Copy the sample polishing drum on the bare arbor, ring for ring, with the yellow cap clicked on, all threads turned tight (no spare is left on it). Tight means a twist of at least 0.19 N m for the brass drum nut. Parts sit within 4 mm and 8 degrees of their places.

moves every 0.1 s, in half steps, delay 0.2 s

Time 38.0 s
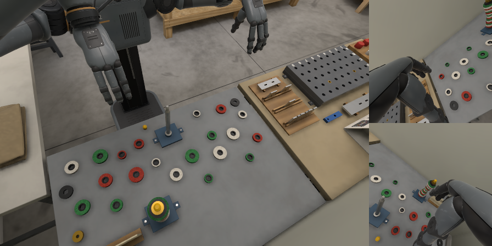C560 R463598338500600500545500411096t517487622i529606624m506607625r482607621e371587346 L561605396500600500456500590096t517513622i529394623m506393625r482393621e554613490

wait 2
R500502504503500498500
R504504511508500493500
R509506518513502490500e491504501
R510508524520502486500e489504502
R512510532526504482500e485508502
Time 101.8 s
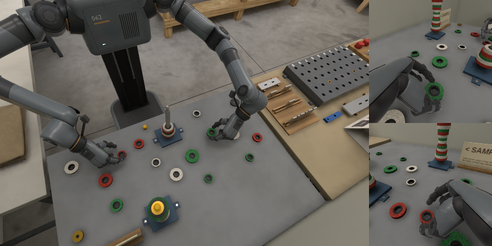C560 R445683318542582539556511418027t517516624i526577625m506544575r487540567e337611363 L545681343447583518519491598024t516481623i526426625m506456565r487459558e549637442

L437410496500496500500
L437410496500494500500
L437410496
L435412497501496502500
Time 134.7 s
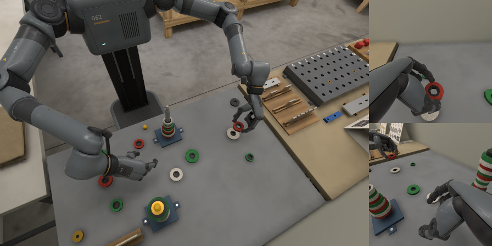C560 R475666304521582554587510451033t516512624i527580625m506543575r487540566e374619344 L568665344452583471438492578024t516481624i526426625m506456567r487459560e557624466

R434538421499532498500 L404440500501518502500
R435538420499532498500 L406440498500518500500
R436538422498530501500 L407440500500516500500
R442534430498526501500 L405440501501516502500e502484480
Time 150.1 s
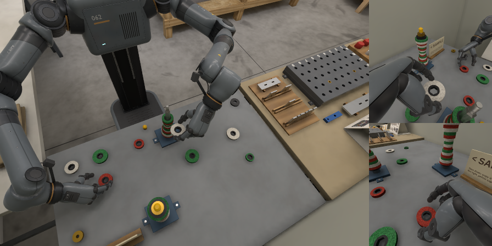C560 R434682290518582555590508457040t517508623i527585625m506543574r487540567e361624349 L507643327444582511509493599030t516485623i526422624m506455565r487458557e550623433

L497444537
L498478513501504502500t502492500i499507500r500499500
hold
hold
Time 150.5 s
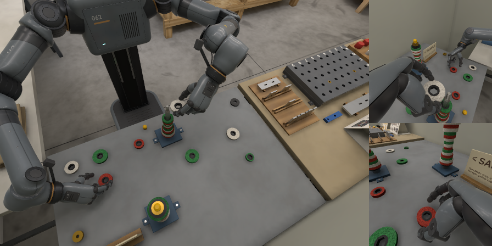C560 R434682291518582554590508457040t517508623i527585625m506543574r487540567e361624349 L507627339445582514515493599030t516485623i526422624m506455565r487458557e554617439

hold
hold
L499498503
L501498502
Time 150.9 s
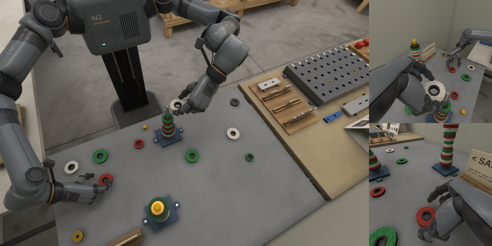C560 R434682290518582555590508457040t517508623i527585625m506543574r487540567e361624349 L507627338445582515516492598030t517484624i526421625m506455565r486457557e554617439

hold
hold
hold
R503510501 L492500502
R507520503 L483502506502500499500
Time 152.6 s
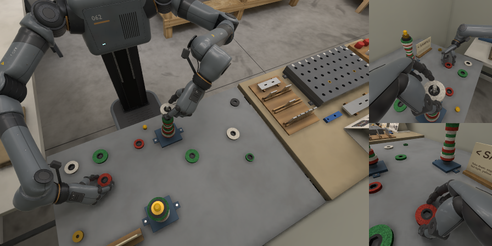C560 R435689291519582554590508457030t518513624i526577625m506543572r487540564e363627349 L498639342445581517516490598030t517484624i526421625m506455565r486457557e554621441

Rm500500497r500500497 L499538498
L502522499t501495499i499506499
Ri500494500m500500497r500501498 L500508500t501498500i500502500
L500504500t500501500i500499500
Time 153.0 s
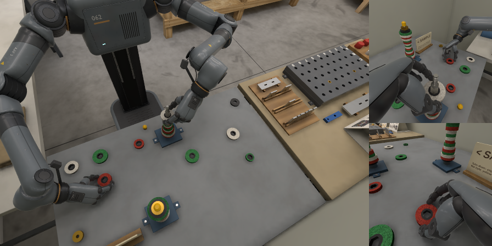C560 R435689291518582554590508457030t517513623i526576624m506544568r487540560e363627349 L498649342444581517515490598030t517485624i526422625m506455565r486457557e554625443

Lt500501500i500498500
R500502500m500501499r500501499 Lt500501500i500498500
Lt500502500i500497500
Lt500504500i500496500
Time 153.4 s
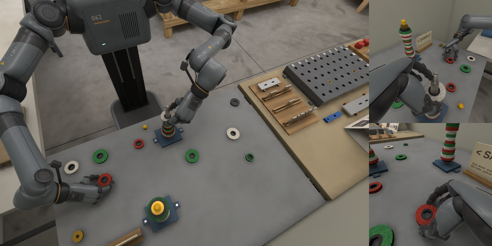C560 R436689291519582554590508457030t517513623i526576625m506544565r487541558e363627349 L498650342444581516515491598032t517486624i527420625m506455565r486457557e554626443

Lt500504500i500498500m500501504r500501504
Lm500500506r500501505
Lm500500506r500501505
Lm500500506r500501505
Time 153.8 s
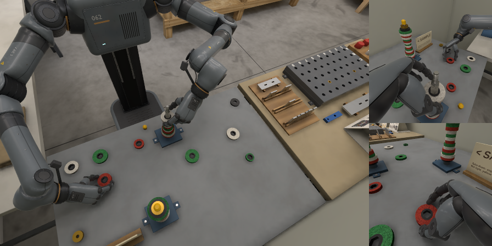C560 R436689291519582554590508457030t517513623i526576625m506544564r487542557e363627349 L498650342444582516515490598037t517489624i527417625m506456565r486457558e554626443

Lr500501504
Lm500500503r500501503
Lr500501502
Lm500500501
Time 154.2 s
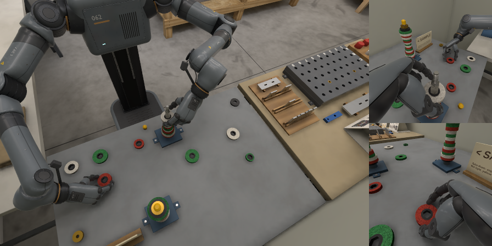C560 R436689291519582554590508457030t517513623i526576625m506544564r487542557e363627349 L498650342444582516515490598038t517491624i527417625m506456573r487459565e554626443

hold
hold
hold
L501502497
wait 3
R500496500 L510498497t500505500i501495500
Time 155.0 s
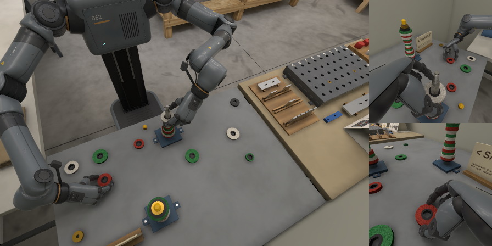C560 R436689291519582554590508457030t517513623i526576625m506544564r487542557e363627349 L498650341444581516515490598038t517491624i527417625m506456575r487460567e553626443

R500490500 L524496493
R504478502 L545496489
R512464509t502508500r500501500e489480497 L565500489
R527452518e484474500 L580512494500496500500
R544444530e484474500 L587528501500494500500
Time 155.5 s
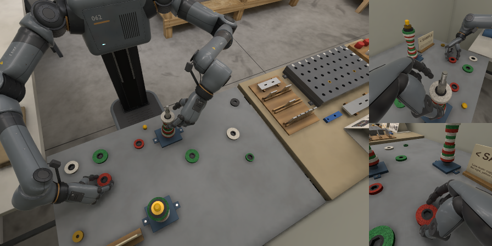C560 R436687291519582554590508457030t515514623i526576625m506544564r487542557e362627350 L503650340445582516515490598044t517495624i527412625m506456575r487460567e554625443

R557438540e489474497 L592544510500492500500
R564434543 L597550514498490501500
R566434547502500499500 L598554516498490501500
R566432547 L598554516499490498500
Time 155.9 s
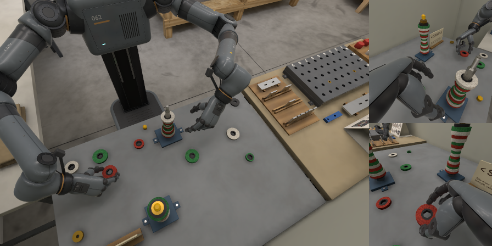C560 R444675297518582553590508457030t516514624i526577625m506544564r486543557e359621349 L522655340444582514511490599045t517496624i527412625m506456575r487460567e554626446

R566434547 L597554514499490498500
R567432546 L597556514500490500500
R567434546e517472490 L595556515498490501500e497508499
R566434547 L594554516497490499500
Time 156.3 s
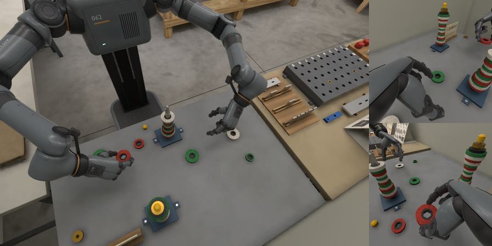C560 R457662306518582554590508457030t516514624i526577625m506544564r486543557e359616349 L541665343443582510505492600045t517496624i527412625m506456575r487460567e554629450

R566432547 L587548513499492498500
R566432547 L573542512500492500500
R566434547 L551530507
R565434545 L533518504499496498500
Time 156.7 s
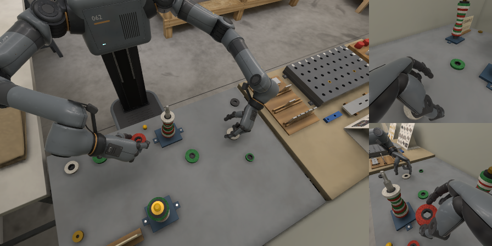C560 R473646317518582554590508457030t516514624i526577625m506544564r486543557e364610346 L564678346442582504497492600045t517496624i527412625m506456575r487460567e553631448

R566432547e542470489 L514506501e498500497
R561436543 L504502502e501498502
R537460527
R512488509502502499500 L500500500
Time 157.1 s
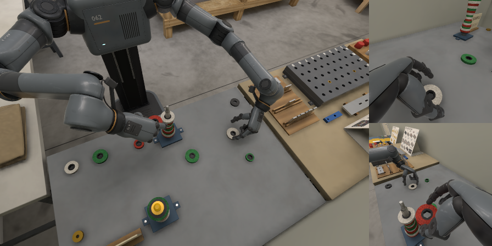C560 R487632327518582554590508457030t516514624i526577625m506544564r486543557e372605343 L572682347442582502494493600045t517496624i527412625m506456575r487460567e552632445

Rt502508499i499493499
hold
hold
hold
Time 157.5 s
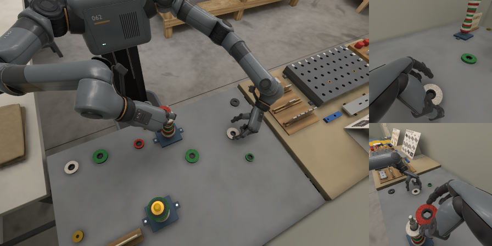C560 R492627331519582554590508457030t516514624i526577625m506544564r486543557e376603343 L572683347443582502494493600045t517496624i527412625m506456575r487460567e552632445

hold
L501498502
hold
hold
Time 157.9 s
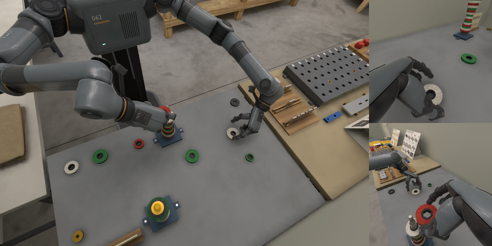C560 R492627331519582554590508457030t517514623i526577625m506544564r486543557e376603343 L572683347443582502494493600045t517496624i527412625m506456575r487460567e552632445

hold
R502500508 L503512498
R504500519500498500500 L506522494
R508502533 L506530494501500497500
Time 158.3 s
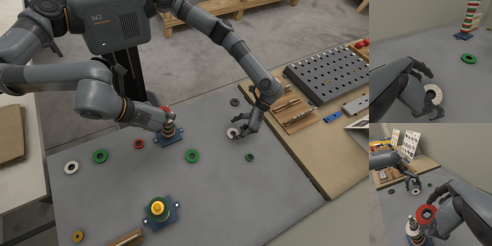C560 R492627331519582554590508457030t517514623i526577625m506544564r486543557e376603343 L572683348443582502494493600045t517496624i527412625m506456575r487460567e552632445

R511504542500498500500 L506532494i500502500
R512510539 L503526498t500494500i499508500
R510516532500498500500 L501516497t500491500i499511500
R505522520 L500508500t500491500i500505500
